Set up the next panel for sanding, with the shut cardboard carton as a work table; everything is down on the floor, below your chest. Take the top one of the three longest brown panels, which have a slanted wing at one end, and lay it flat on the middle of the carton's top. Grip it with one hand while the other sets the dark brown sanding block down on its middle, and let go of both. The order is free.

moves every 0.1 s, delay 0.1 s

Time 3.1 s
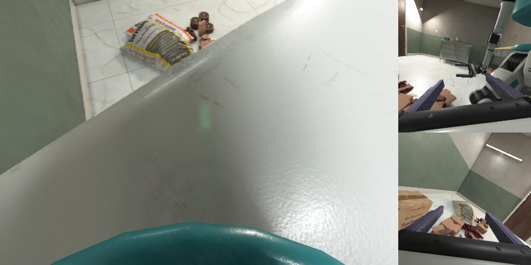C569 R541681338438507578570461559128e577602279 L464659285591507540540466415128e432602213 E459569

hold
E504490
E514465
E526434
E535412
E535410
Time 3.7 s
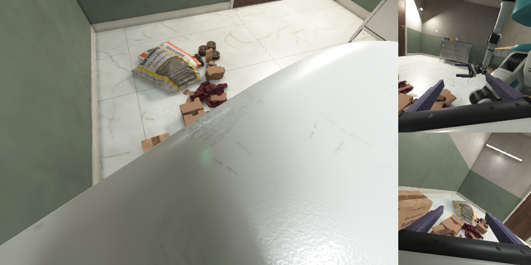C559 R548684332444507582574461554128e580604271 L467661285594507534534466412128e431604215 E463559

E527431
hold
hold
hold
hold
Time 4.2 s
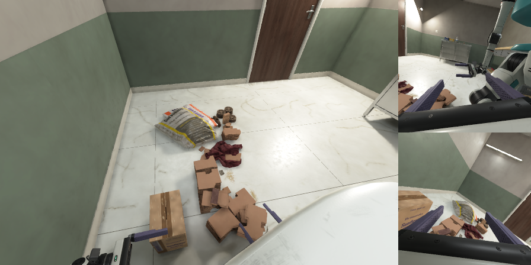C542 R559689322453507588580461545128e584610258 L473666284597507523524466409128e429609219 E470542

hold
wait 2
R504502504498503501476 L495500503500500502460
R509504508495507503500 L489499506500499505460
R514506511493510504500 L483499509501499507460
R517507512492513504500 L479500510501499509460
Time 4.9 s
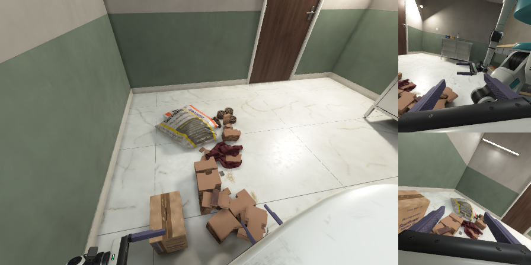C542 R561690324459510591584465541109e585609257 L470666286596512523526467409107e428610218 E470542

R518508514491514505500 L476499513501499510466
R518509514490514505500 L474499514501499511500
R518508514490514505500 L473499515501499512500
R518508513490514505500 L473499514500499512500
R518508513491514505500 L473499514501499511500
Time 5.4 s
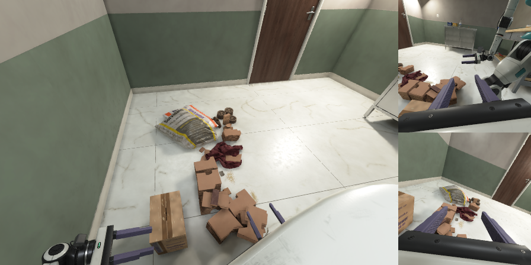C542 R571695331483524596595480522104e592605256 L456666293592531525533475409062e422608217 E470542

R517509512491514505500 L472499514501498511500
R517509512490515505500 L473499514501498512500
R518508511490514505500 L472499515501499512500
R517508511491514505500 L473499515501499511500
R517508512491514505500 L472499515501498512500
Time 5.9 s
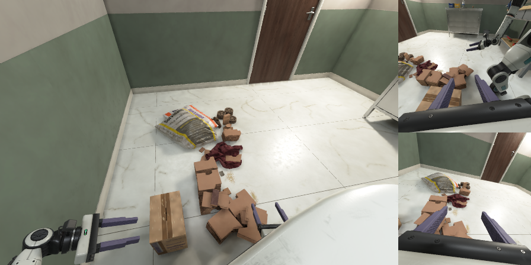C542 R581699338505540591600491498104e596603255 L441665302582549528540485409062e415604218 E470542

R517509511490514505500 L472498514501499512500
R518509511490514505500 L472498514501499512500
R517509511491514505500 L473499513501499511500
R516508511491514505500 L474498513501499510500
R513507509492512505500 L478498511500499509500
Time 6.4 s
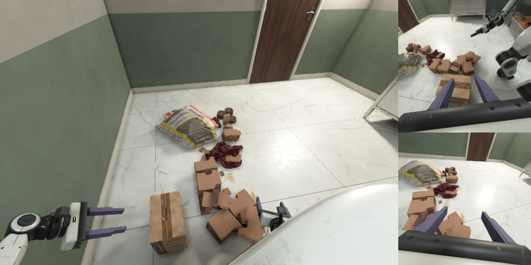C542 R591704344524557579596498472104e596603255 L426664309569565531544496410062e409600222 E470542

R510505507494509504500 L485499508500499507500
R507503503496505502500 L492500504
hold
hold
hold
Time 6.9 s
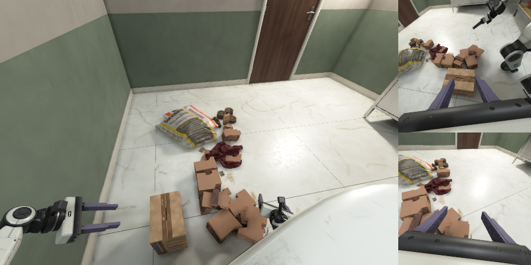C542 R594706347529564571592500462104e596603258 L420664312563571532545500411062e407597224 E470542

R500501500 L500501500
R500504500e497506498 L500504500e498503499
R499509500e498511498 L500508501e498508499
R500513500e500514499 L500512500e499514499
R500516500e500517500 L501516500e500518499
R500520499e499520501 L500521500e500520499
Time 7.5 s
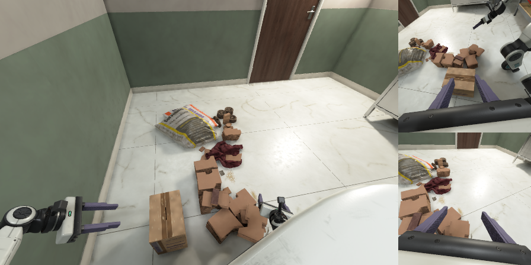C542 R594706347529564571592500462104e595604258 L420664312563571532545500411062e407597224 E470542

R500524499e497523502 L500525500e501521501
R500526500e495524502 L500526500e501521502
R500523500e497522501 L500523500e500521500
R500522500e498521501 L500521500e500521500
R500519500e500520500 L500519500e500521499
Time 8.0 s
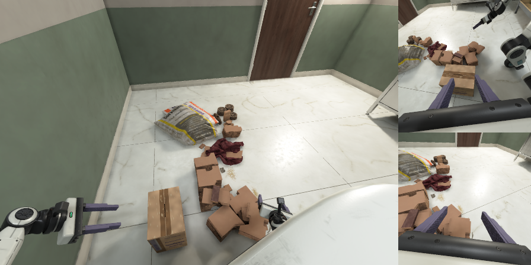C542 R594708347529564571592500462104e594604258 L420665312563571532545500411062e407597225 E470542

R500519500e500520500 L500520500e500521499
R501520500e500520501 L500520500e500520499
R500520500e500520501 L500520500e500520499
R499520500e499521501 L500520500e500520500
R500520500e499520500 L500520500e500520499
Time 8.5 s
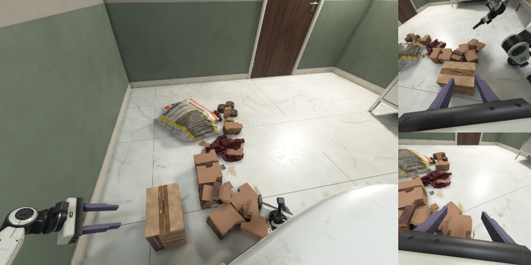C542 R594708347529564571592500462104e594604258 L420665312563571532545500411062e407597225 E470542

R500519500e500520500 L500519501e500520499
R500520500e500520500 L500520500e500520500
R500520500e500520501 L500520500e500520499
R500519499e500520500 L500519500e500520499
R500520500e500520500 L500520500e500520499
